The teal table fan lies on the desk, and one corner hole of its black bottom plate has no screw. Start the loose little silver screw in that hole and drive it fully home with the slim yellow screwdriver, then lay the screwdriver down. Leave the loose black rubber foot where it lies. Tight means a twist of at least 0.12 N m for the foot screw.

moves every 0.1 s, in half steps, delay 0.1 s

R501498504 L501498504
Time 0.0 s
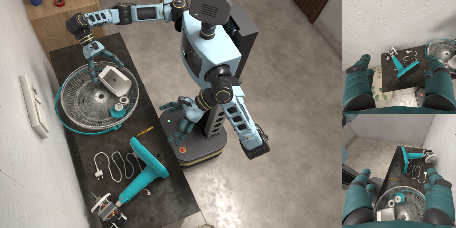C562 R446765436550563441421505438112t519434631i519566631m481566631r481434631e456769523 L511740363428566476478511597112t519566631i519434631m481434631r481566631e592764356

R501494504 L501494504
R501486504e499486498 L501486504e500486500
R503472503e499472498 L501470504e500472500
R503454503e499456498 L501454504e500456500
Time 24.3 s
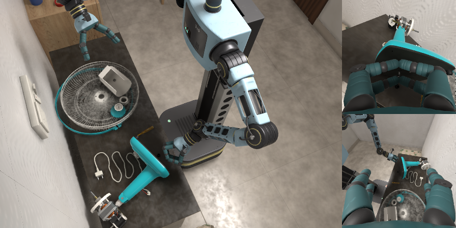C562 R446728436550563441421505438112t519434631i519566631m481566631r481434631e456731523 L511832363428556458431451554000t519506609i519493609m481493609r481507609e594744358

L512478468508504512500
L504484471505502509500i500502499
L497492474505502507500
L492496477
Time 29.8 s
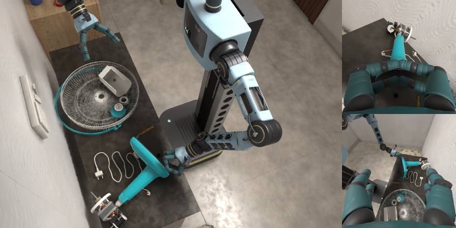C562 R446728436550563441421505438112t519434631i519566631m481566631r481434631e456731523 L509830353423552463436443552000t519506609i519493609m481493609r481507609e594739357

hold
hold
Re503516486
Re506528475
Re509538459
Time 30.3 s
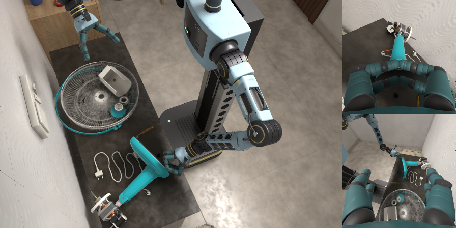C562 R446727436550563441421505438112t519434631i519566631m481566631r481434631e456733522 L509830353423552463436443552000t519506609i519493609m481493609r481507609e594739357

Re513542453
R503502508e514542461 L504498505t500500499i500501499
R507512525500504500500e506540498 L511496513t500504500i500497500m500498500r500502500
R508524546503510501500e498538543 L521494524t500509500i500492500m500493500r500507500
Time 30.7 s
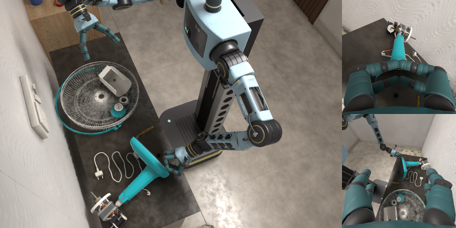C562 R446728436550563440421505439112t519434631i519566631m481566631r481434631e458740516 L509830353423553463436443552000t519507608i519493609m481493609r481507609e594739357

R513536572503516501500e495540591 L534490535t500511500i500489500m500491500r500509500
R516546592503518501500e501546616 L543488542498502501500t500508500
R523556611504522501500 L552486543495508498500i500495500m500495500r500505500
R524564621504524501500 L557486539490514495500
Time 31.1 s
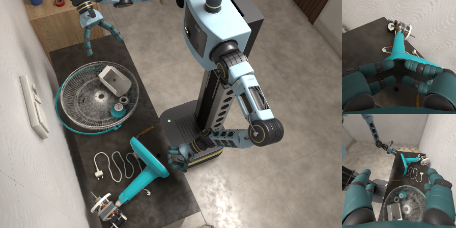C562 R447734446544564437416504446112t519434631i519566631m481566631r481434631e457745527 L514829358423552463436444553018t519517608i519483609m481485609r481515609e594737357

R526568627506526500500 L556488527485520493500t500500501
R526570627506526500500 L552488515481524490500
R525570629506524500500 L548488508481526490500t500499500i500501500
R525572629506524500500 L544488505481526488500t500499500
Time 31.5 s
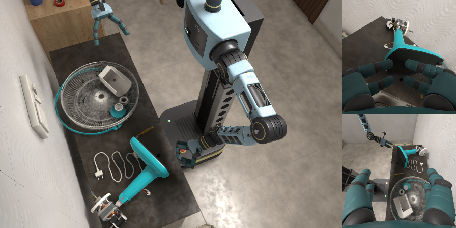C562 R452746468532566432408505461112t519434631i519566631m481566631r481434631e467756557 L524826362421553468441452565019t519518609i519482609m481484609r481517609e594729357

R525572629506524500500e605502649 L544488503481526488500
R526570627506526500500e617494636 L544488503481526488500
R528566620506524500500e623490617 L541488502481524490500
R527562609507522502500 L541490502484522491500
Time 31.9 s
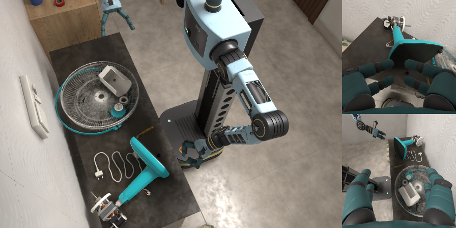C562 R455756486523567429404505474112t519434631i519566631m481566631r481434631e481757575 L530825363421555473448462577018t519517609i519483609m481484609r481517609e593725356

R530564608507522502500 L541490502484522491500
R532568612509524501500 L541488502481524490500
R537576616509528501500 L544488503481526488500
R544582618509530501500 L544488503481526488500
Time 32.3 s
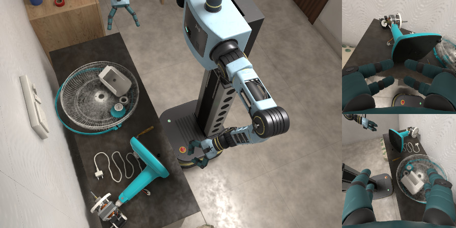C562 R459766503512569428401504487112t519434631i519566631m481566631r481434631e502764585 L537823363421557478457473586018t519517609i519483609m481484609r481517609e592719356

R551586613509532501500 L544488503481526490500
R558588609511532500500 L546488503481526490500
R561588604510532499500 L546488503481526490500
R562588601510532499500 L544488503481526488500
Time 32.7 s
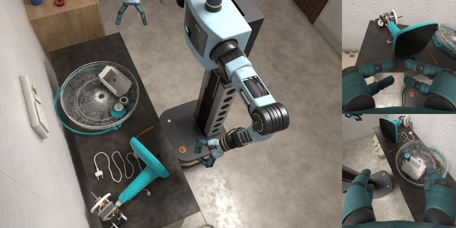C562 R468781523497571430400503508112t519434631i519566631m481566631r481434631e536777578 L545821363422560484470487595018t519517609i519483609m481484609r481517609e589713357

R562588601508534499500 L539490503481524490500
R562590601509534501500 L535490502484522491500
R562590601509534501500 L529492503487518492500
R564590600509532501500 L522494503491514493500
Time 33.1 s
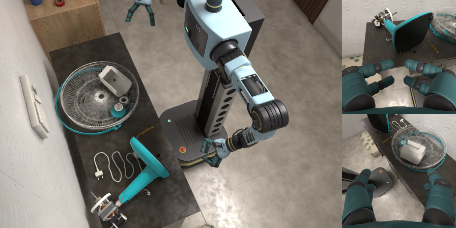C562 R478796539484574435404502526112t519434631i519566631m481566631r481434631e559776566 L551820364423563488482497598018t519517609i519483609m481484609r481517609e587710357

R558582592508530499500 L513496502
R551574582506528500500 L506498500497504499500
R538560565506522500500
R530548549504520499500
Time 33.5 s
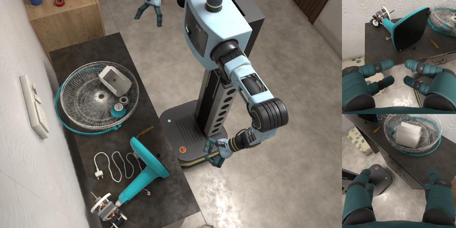C562 R487808553473576440409500541112t519434631i519566631m481566631r481434631e571773556 L553819364424564489486500599018t519517609i519483609m481484609r481517609e587709357

R519530529
R510516516501508497500
hold
hold
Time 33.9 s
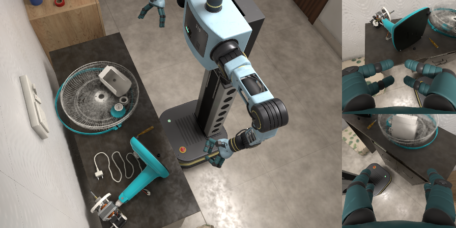C562 R489811557471576443411501547112t519434631i519566631m481566631r481434631e573772553 L553819364424564489486500599018t519517609i519483609m481484609r481517609e587709357

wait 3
L499500503
L497500503
hold
hold
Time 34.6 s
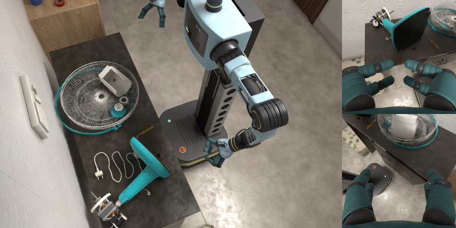C562 R489811557471577443412501547112t519434631i519566631m481566631r481434631e573772553 L553819364424564489486500599018t519517609i519483609m481484609r481517609e587709357

L498500501
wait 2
R501502502
R501506502 L500504500
R500512500e499514498 L500510500e498510501
R498520501e497524499 L500520500e498520501
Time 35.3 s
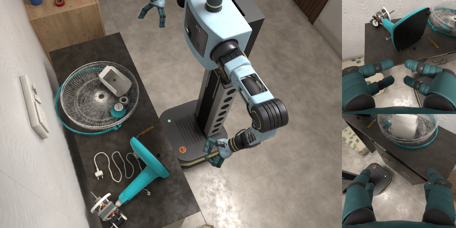C562 R489812557471577443412501547112t519434631i519566631m481566631r481434631e573772553 L553820364424564489486500599018t519517609i519483609m481484609r481517609e587710357

R498530501e497534499 L498528501e498528501
R498538501e498540501 L498536501e498536501
R501546502e500546500 L499544503e498544501
R500554500e500554500 L499554503e500554500
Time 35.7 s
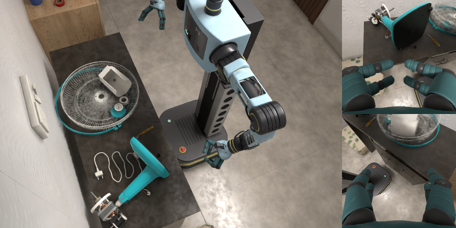C562 R489818557471577443412501547112t519434631i519566631m481566631r481434631e573778553 L552826364424564489486500599018t519517609i519483609m481484609r481517609e587715357

R501560502e500558500 L499560503e502560499
R498568501e497562499 L498568501e504568499
R498570501e497562499 L500568500e504568499
R498568501e497560499 L500566500e504566499
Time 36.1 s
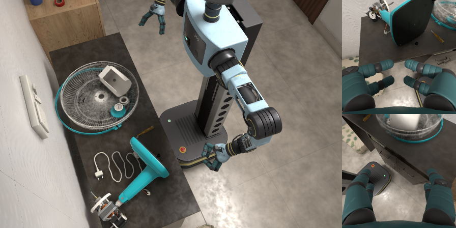C562 R489827557471577443412501547112t519434631i519566631m481566631r481434631e573786553 L552835364424564489486500599018t519517609i519483609m481484609r481517609e587723357

R500562500e500558500 L500560500e502560499
R501560502e500558500 L498560501e500560500
R501560502e500558500 L498558501e500558500
R499560503e498558501 L499558503e500558500
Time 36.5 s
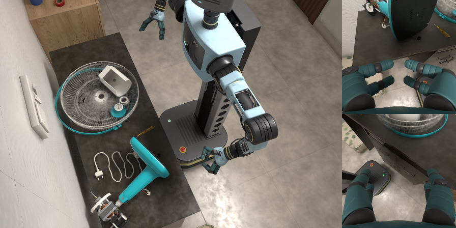C562 R489838557471577443412501547112t519434631i519566631m481566631r481434631e573798553 L552846364424564489486500599018t519517609i519483609m481484609r481517609e588736357

R498556501e498558501 L499554503e498554501
R498556501e498558501 L501556502e498556501
R500558500e500558500 L500558500e500558500
R500558500e500558500 L500558500e500556500
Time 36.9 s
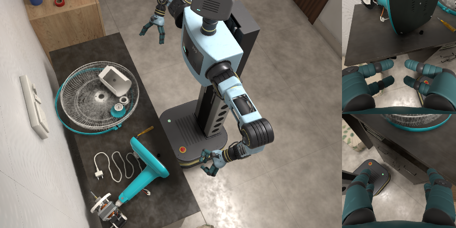C562 R489847557471577443412501547112t519434631i519566631m481566631r481434631e572807553 L553855364424564489486500599018t519517609i519483609m481484609r481517609e588745357

R500560500e500558500 L498558501e500558500
R498556501e498558501 L498556501e498556501
R499560503e498558501 L498558501e500558500
R499558503e498558501 L498556501e500556500
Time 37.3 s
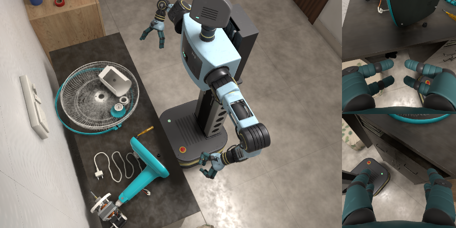C562 R489857557471577443412501547112t519434631i519566631m481566631r481434631e572816553 L552865364424564489486500599018t519517609i519483609m481484609r481517609e588755357

R500556500e500556500 L500556500e500556500
R500558500e500556500 L501556502e500556500
R500556500e500556500 L501556502e500556500
R498556501e498556501 L499556503e500554500
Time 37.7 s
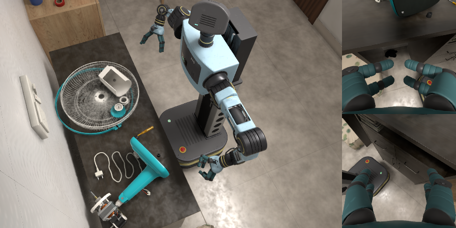C562 R489866557471577443412501547112t519434631i519566631m481566631r481434631e573826553 L553874364424564489486500599018t519517609i519483609m481484609r481517609e588764357

R498554501e498556501 L498552501e498552501
R498556501e498556501 L498556501e500554500
R501556502e500556500 L500554500e498554501
R501558502e500556500 L500556500e500556500
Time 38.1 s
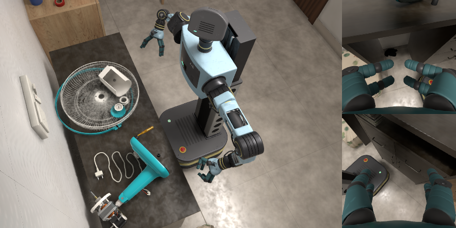C562 R489875557471577443412501547112t519434631i519566631m481566631r481434631e572835553 L552883364424564489486500599018t519517609i519483609m481484609r481517609e588773357

R501558502e500556500 L500556500e500556500
R498558501e500556500 L498558501e500558500
R498554501e500556500 L498554501e500554500
R498554501e500556500 L500554500e500554500
